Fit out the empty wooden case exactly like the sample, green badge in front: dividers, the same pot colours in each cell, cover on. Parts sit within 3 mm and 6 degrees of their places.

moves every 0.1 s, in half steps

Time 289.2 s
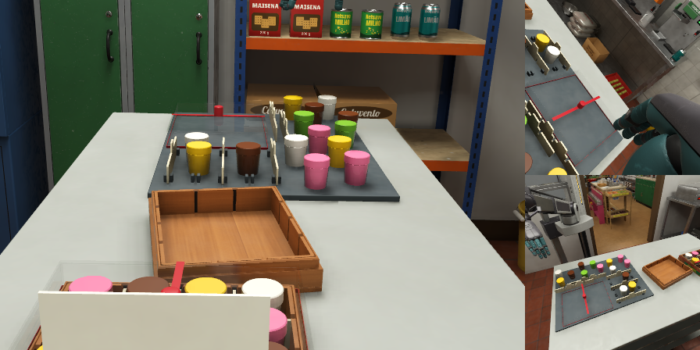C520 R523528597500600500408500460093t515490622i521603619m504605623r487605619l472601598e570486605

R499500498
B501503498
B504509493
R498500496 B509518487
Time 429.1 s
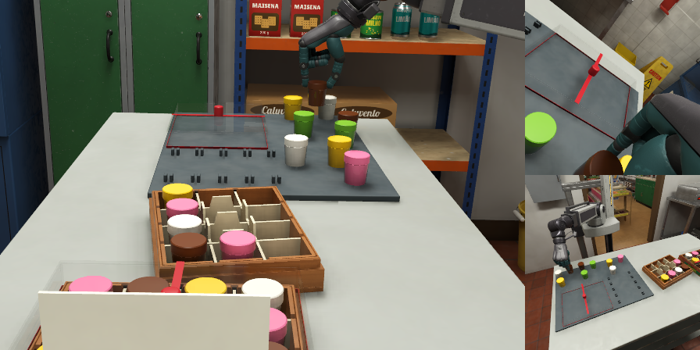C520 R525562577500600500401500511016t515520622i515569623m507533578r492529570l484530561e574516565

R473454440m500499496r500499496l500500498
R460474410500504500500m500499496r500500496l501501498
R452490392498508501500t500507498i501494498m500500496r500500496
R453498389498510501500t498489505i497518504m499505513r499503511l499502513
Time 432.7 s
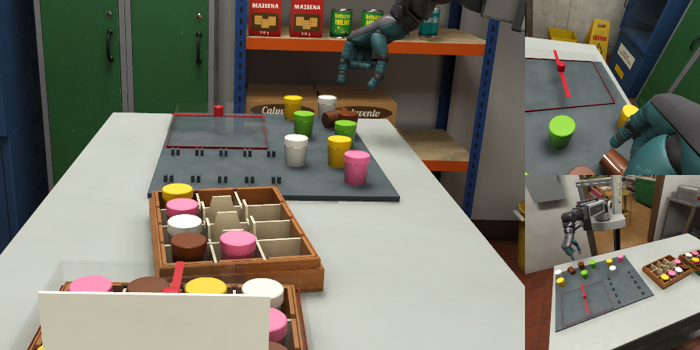C520 R543561566478594474425500566031t515513622i515582623m506537587r491531579l482532570e597517548

R496516537479534522500
R498518536479534522500
R499522538482534523500
R497526538484532524500
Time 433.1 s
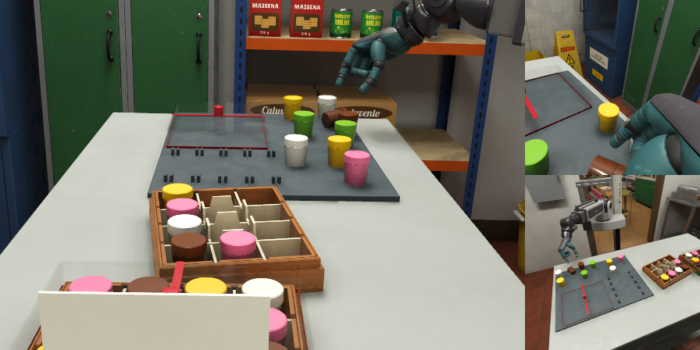C520 R542565573455584469444500583031t515513622i515582623m506537587r491531579l482532570e602525552

R497534538486530524500
R496540535491524519500
R495540524496514511500
R497534512
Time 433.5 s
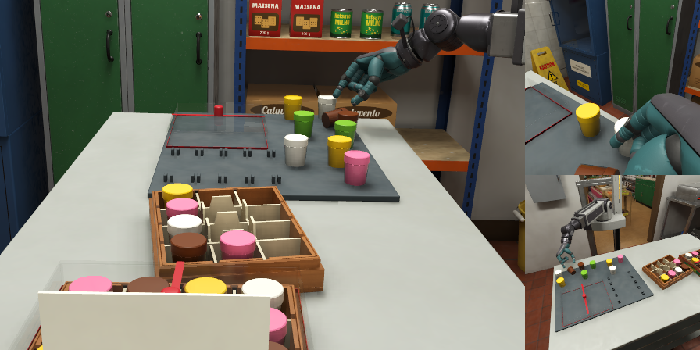C520 R541572580442576471456500590031t515513622i515582623m506537587r491531579l482532570e604535555

R498520505
hold
hold
hold
hold
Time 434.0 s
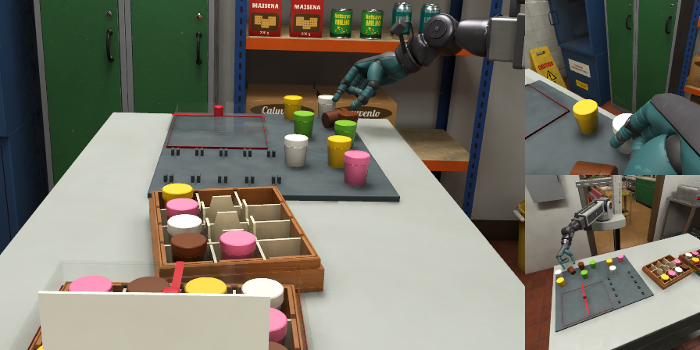C520 R541574580442576472456500590031t515513622i515582623m506537587r491531579l482532570e604537555

R496510500
R496520500
R496524500
R498522501
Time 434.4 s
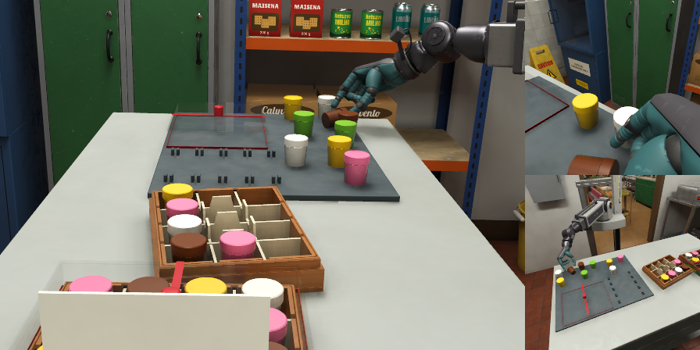C520 R541578580442576472456500590031t515513622i515582623m506537587r491531579l482532570e604540555

R498522501
R498520501t500501500i500497500
R497514499t500505500i500493500
R497510499t500508500i499490500
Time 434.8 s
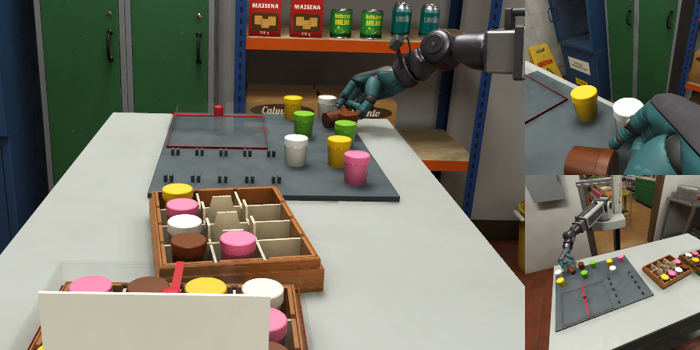C520 R540581580442576472456500590026t515516622i515577623m506537587r491531579l482532570e604543555

Rt500510500i499489500
Rt500508500i500496500
R500502500t500497500i500498500
Rt501501499i502490499m500499498r500500498l501500499
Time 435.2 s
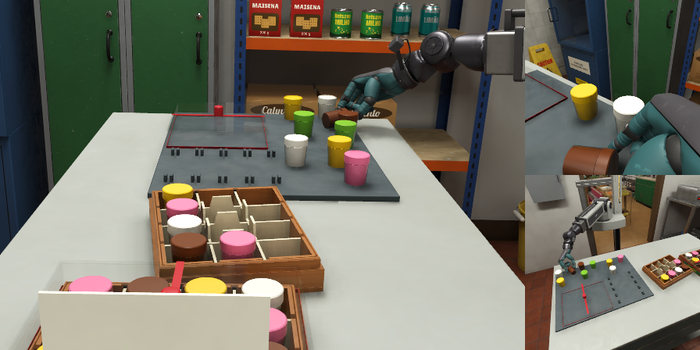C520 R541582580442576472456500590020t515519622i515572623m506537587r491531579l482532570e604543555

Rt501510497i503481497m500498496r500499496l501499496
R498500501t501519495i503478495m500498496l502499496
Rt501520495i502482496m501498496r500499496l502499496
R498492501t502523494i502479495m501498496r500499496l502500496
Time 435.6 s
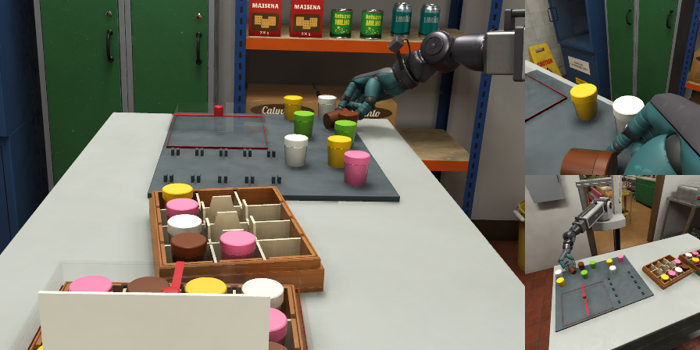C520 R541582580442576472456500590017t515519622i515567623m507534582r491530575l483531565e604543555

R498484501m500498496r500499496l501499496
R498472501i503478495m500499496r500499496l501499496
R498462501m500499496r500499496l500499496
R500452500t502521495m500499496r500499496
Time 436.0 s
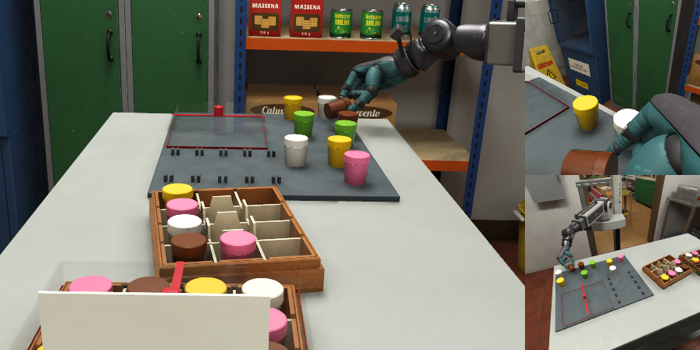C520 R541575580442576472456500590016t515519622i515567623m507533577r492529570l484530560e604539555

R499444498i503480495m500499496r500499496
R497436488m500499496r500500496l500501498
R492434473499498498500t503522494m500500496r500500496
R488452442504496489500t503524493r500500496
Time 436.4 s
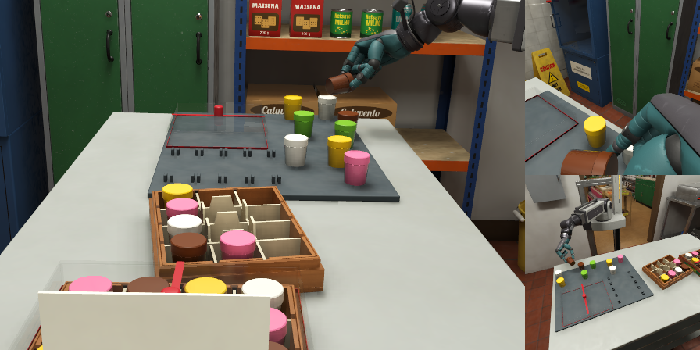C520 R540562576443577472456500590016t515518622i515567623m507532572r492529566l483531557e604528553

R484474409511492480500
R479488389516488471500t502523494m500500498r500500497
R477494379518486466500
R478498381521486462500
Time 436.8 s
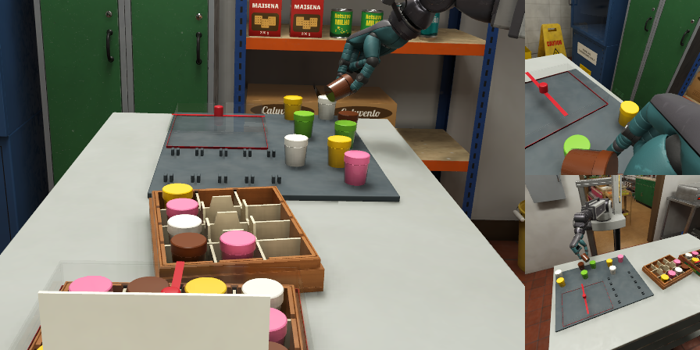C520 R537560552464591479449500586016t515519622i515568623m507532571r492528565l483531557e596520533

R478498385524484461500
R478498390524484461500
R479500393525484463500
R479500398525484463500
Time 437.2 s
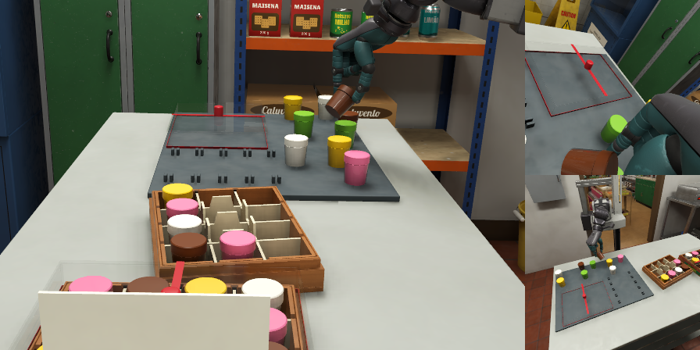C520 R534559529492600495439499580016t515519622i515568623m507532570r492528565l483531557e584515510

R479502398527484462500
R479502398528484464500
R481502397529484466500
R482504394530484465500
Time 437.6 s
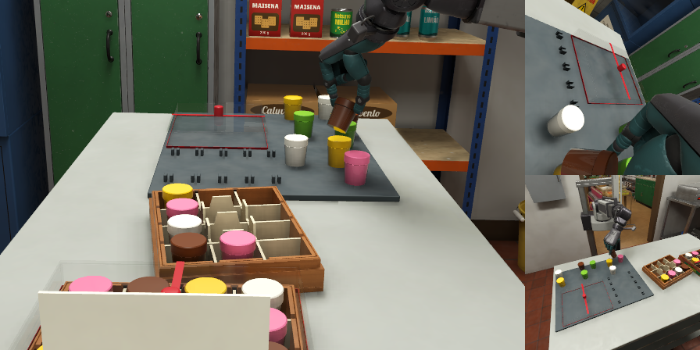C520 R531559507518597518431499572016t515519622i515568623m507532570r492528565l483531557e571514486

R481504393531486467500
R479504387532486468500
R481504382532486468500
R482504379531486471500
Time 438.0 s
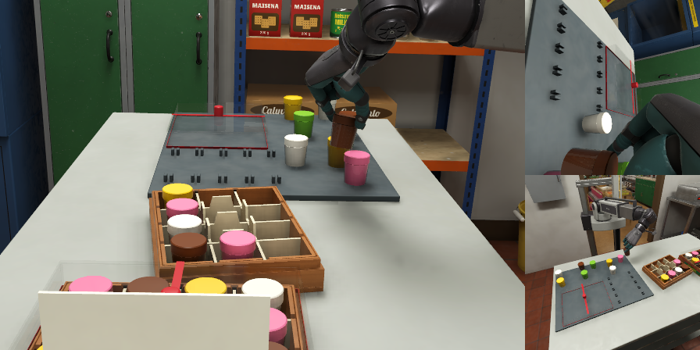C520 R528559483535583544423499564016t515519622i515568623m507532570r492528565l483531557e559518457

R483506381528488475500
R484516394520490480500
R486528414512494488500
R493550450
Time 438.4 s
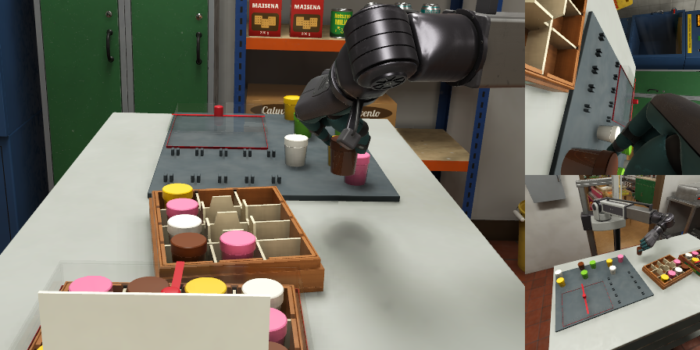C520 R526564462541571557419499559016t515519622i515568623m507532570r492528565l483531557e552525431

R497564479501500497500
R498556496
R498542501
R499522503
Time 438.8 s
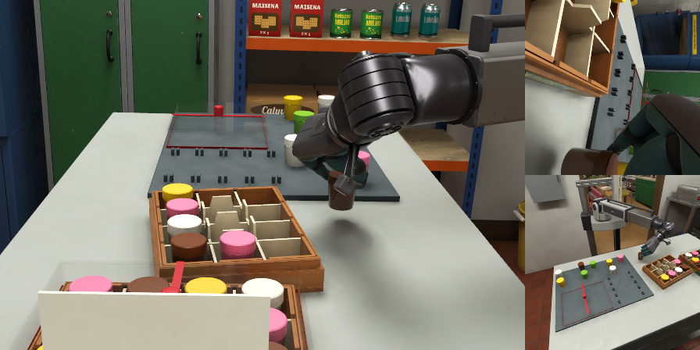C520 R526575460542570558419500559016t515519622i515568623m507532570r492528565l483531557e551536428

hold
hold
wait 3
R498502501
R498506501
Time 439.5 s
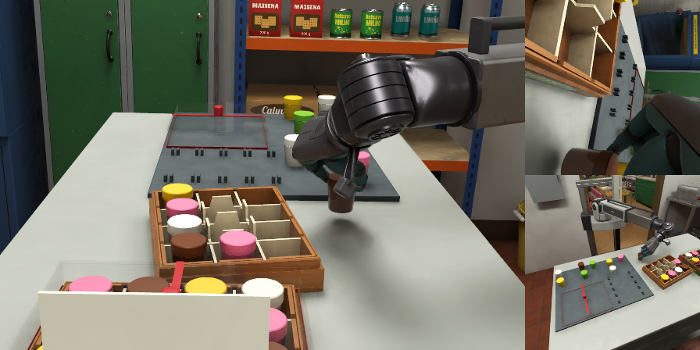C520 R526575460542570557419500559016t515519622i515568623m507532570r492528565l483531557e551536428

R499508503
R499510503
R499512503
R499512503
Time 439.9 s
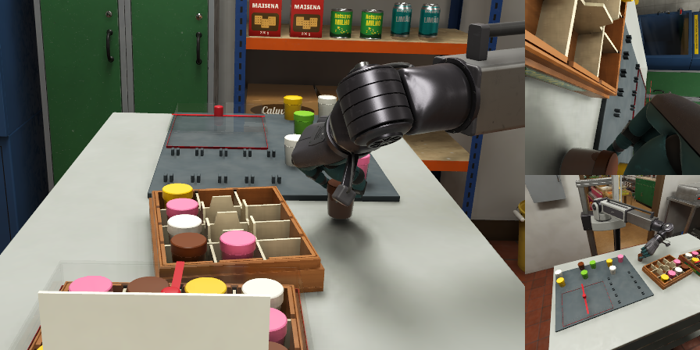C520 R526577460542570557419500559016t515519622i515568623m507532570r492528565l483531557e551538428

R499510503
R498510501
R500510500
R501506502
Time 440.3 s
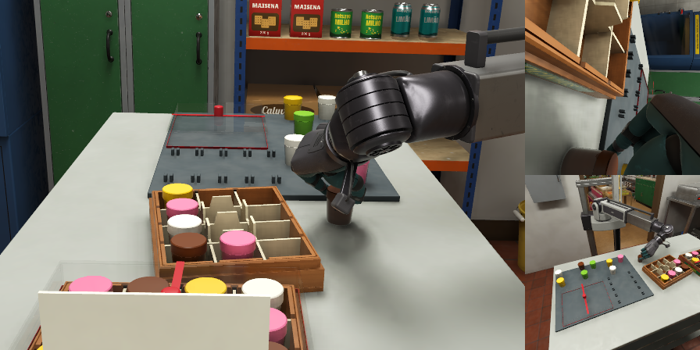C520 R526580460542570557419500559016t515519622i515568623m507532570r492528565l483531557e551540428

R499500503
hold
R499500503
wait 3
Rt502518496i503482496
Rt501507499i501493499r500500499
Rt500499500i500501500r500500501l501500500
Rr499500500l500500499
Ri500501500r500500499l499500500
Rt500499500r500500499l500500501
Rt500498500i500502500l500500501
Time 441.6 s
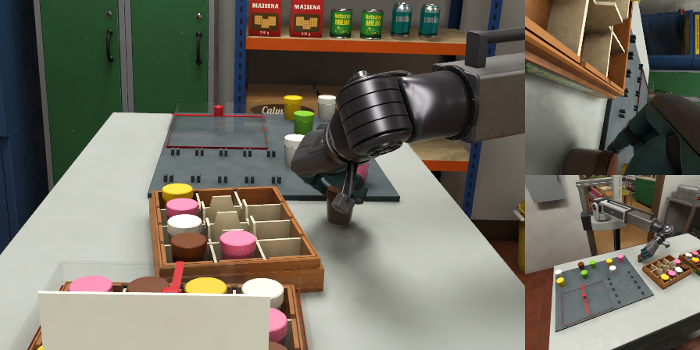C520 R526580460542570557419500559019t515517622i515570623m507532570r492528565l482531556e551540428

Rt500494500i500508500m500500503r500500503l501500504
Rt500492500i500512500m500499507r500501506l500500504
Rt500493500i500511500m500502510l500501509
Rt500497500m500502506l500500505
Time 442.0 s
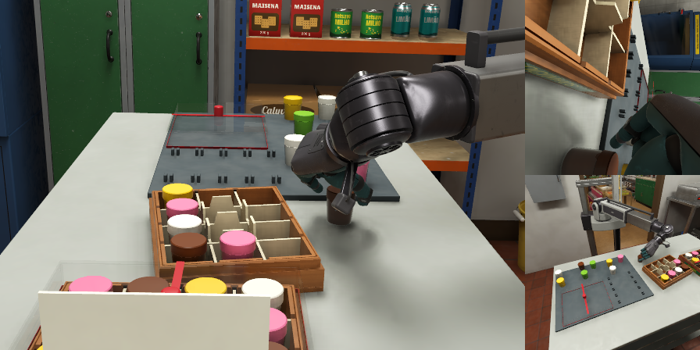C520 R526580460542570557419500559033t515509622i515583623m507533578r492529571l482531563e551540428

Rm499503508r500501503l500501508
Rt500502500m499503507r500501503
Rm500501503r500501503l500501506
Rm500501503r499501503l500501502
Rm500501502r499501503l500501502
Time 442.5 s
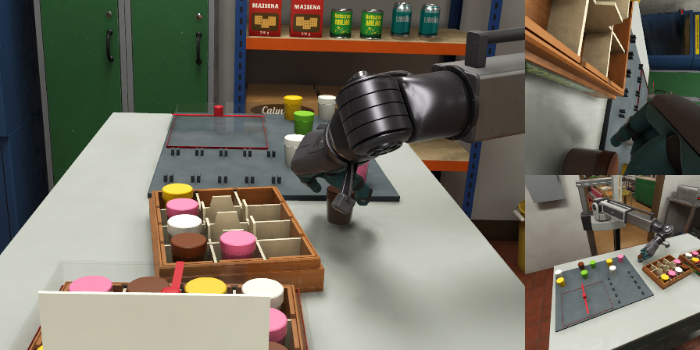C520 R526580460542570557419500559034t515511622i515584623m506535585r491531576l482532569e551540428

hold
Rr500500501
R497492499
R496482495
R493468494
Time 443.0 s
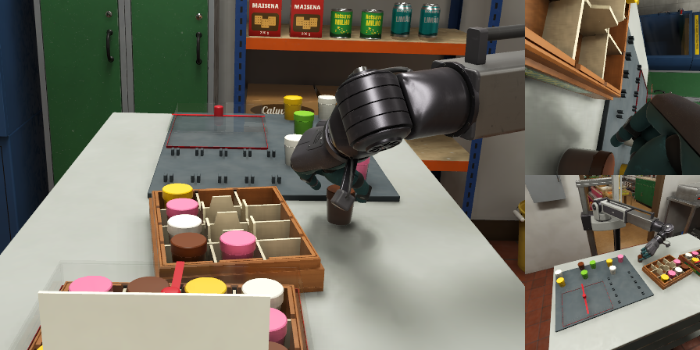C520 R525578460542570557419500559034t515511622i515584623m506536587r491531578l482532570e551539428

R492458492
R493458494
R496464495
R497476499
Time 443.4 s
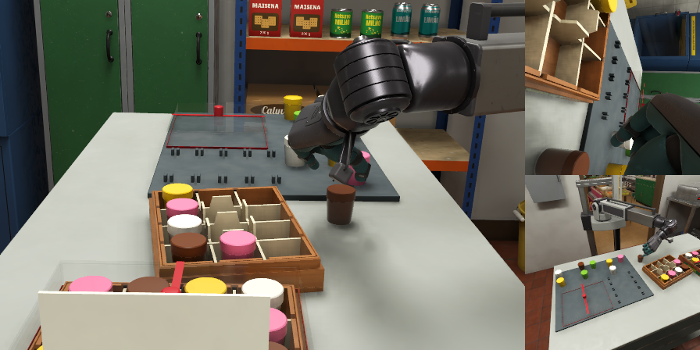C520 R524569458542570557419500559034t515511622i515584623m506536587r491531578l482532570e549531426

hold
hold
hold
R502498505492500506500t500502500i500498500
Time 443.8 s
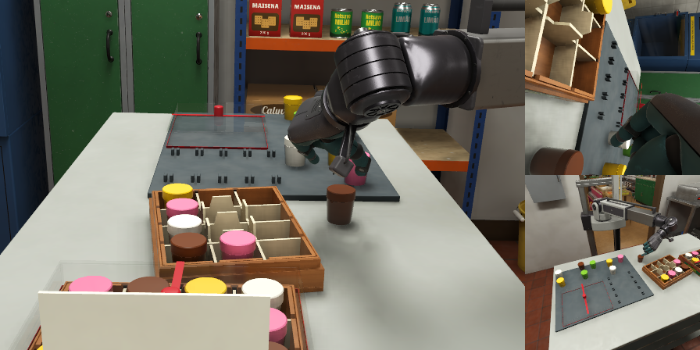C520 R524568458542571557419500559034t515511622i515584623m506536587r491531578l482532570e549530426

R506496508483500512500t500505500i500495501r500500499
R509496511474500520500t501518497i501482499m500499497r500499496l501500498
R510496513467500525500t500501500i499500500m500500501r500500499l501500501
R512498512464500527500t501508499i501491499m500499499r500500499l501500500
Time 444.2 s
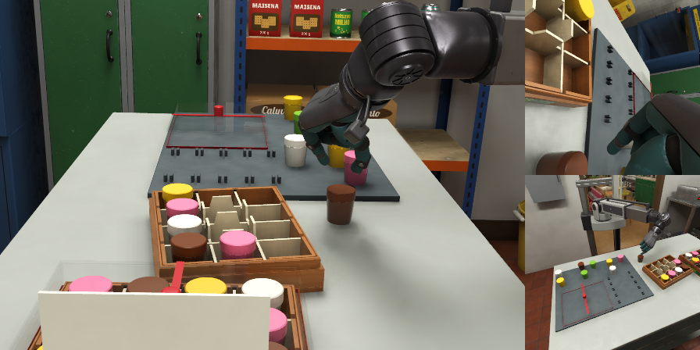C520 R526568459529587541419500559020t515520621i515575623m506536586r491531577l482532569e557525434

R510500513462500528500t500492501i500508500m500501501r500500502l500500502
R507504512462500528500t500494501i500506500r500500501
R507508510462500528500
R504508509465500524500
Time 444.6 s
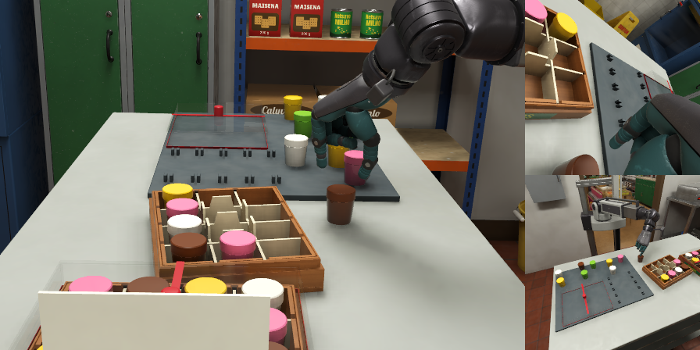C520 R527570460510598514419500559029t515515622i515581623m506537586r491531578l481532570e568522447

R503506507470500522500
R502506505479500516500
R502506505487500510500
R500504504493500505500
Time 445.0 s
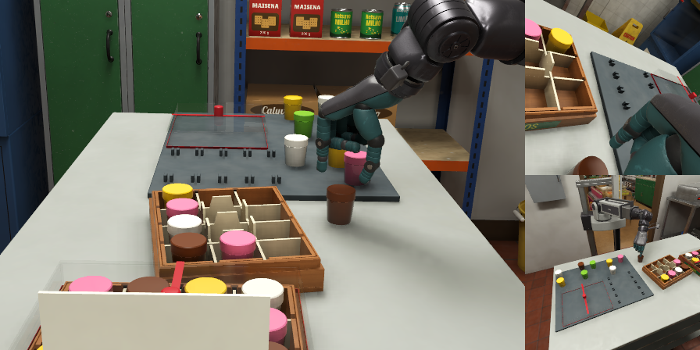C520 R527571460500600501419500559030t515514622i515581623m506537586r491531578l482532571e575523455

hold
hold
R499510503
R500522504t500504500i500502500
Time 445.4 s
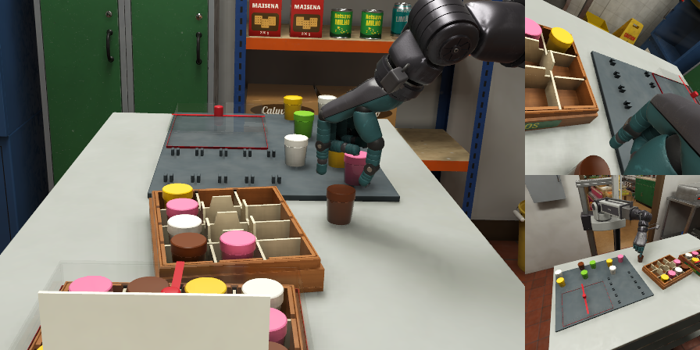C520 R527573460500600500419500559030t515514622i515581623m506537586r491531578l482532571e575524455

R500528504t500507500i500499500
R499528503t500510500i500495500
R499522503t500509500i500491500
R499516503i500491500
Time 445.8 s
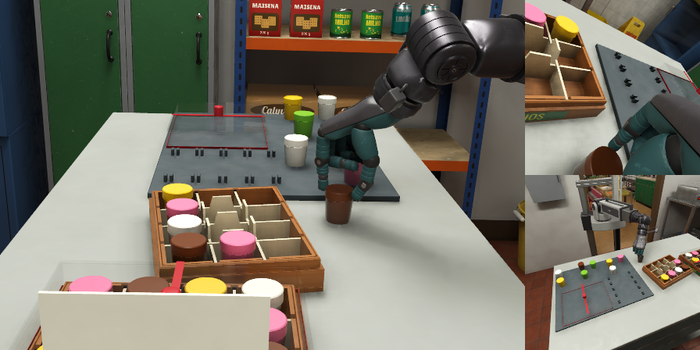C520 R527578461500600500419500559017t515524623i515576623m506537586r491531578l482532571e575528455

Rt500501500i500493500
Rt500504498i500490499m500499499r500500499l501500499
Rt501513495i502482497m500498496r500499496l501500497
Rt502522492i503477495l502499496
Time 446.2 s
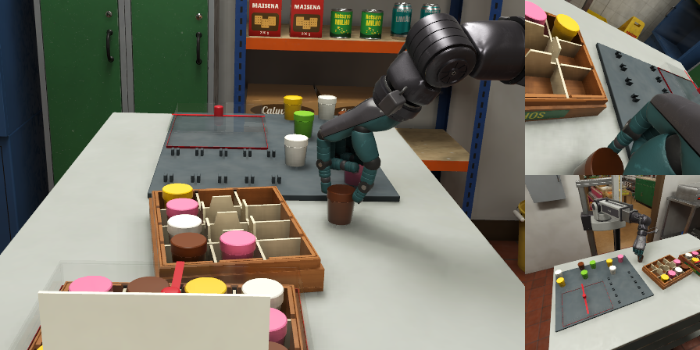C520 R527578461500600500419500559016t515522622i515571623m506535584r492531576l482532568e575529455

R498496501i503480496m500498496r500499496l502499496
R498478501t502523493i502479496m500498496r500499496l502500496
R499456503t502522493i502478495m500498496r500499496l501500496
R499432503m500499496r500499496l501499496
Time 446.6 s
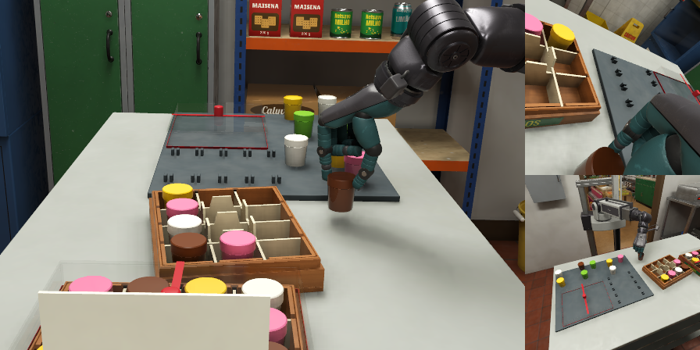C520 R527572461500600500419500559014t515523622i514572623m506533580r492530572l483531563e575525455

R496418502m500499496r500499496l501499496
R488426492t502521494m500499496r500499496l501500496
R474442481m500499496r500499496
R449462459m500499496r500499496
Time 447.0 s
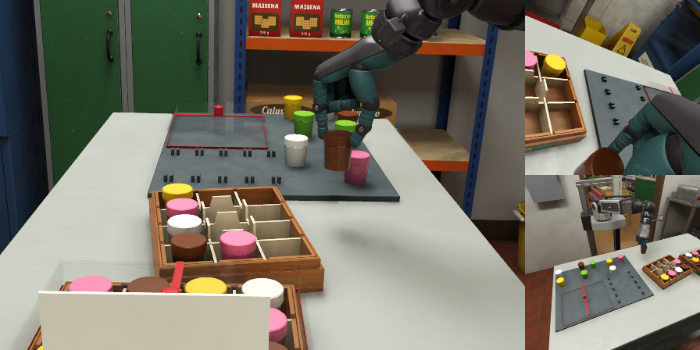C520 R523557457500600500419500559014t515523622i515571623m507532575r492528568l484530558e572512453

R427478443500498500500m500499496r500500496l500501499
R413488431500496500500
R411496428498494501500t502522493m500500497r500500497l500500499
R410502426498494501500
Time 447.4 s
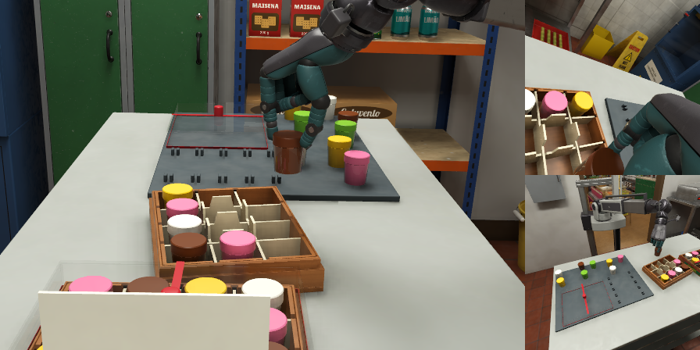C520 R505555442500600500418500557013t515523622i515571623m507532571r492528565l483531556e555509440

R415508430
R428518442500496500500
R444526453
R466530471499498503500
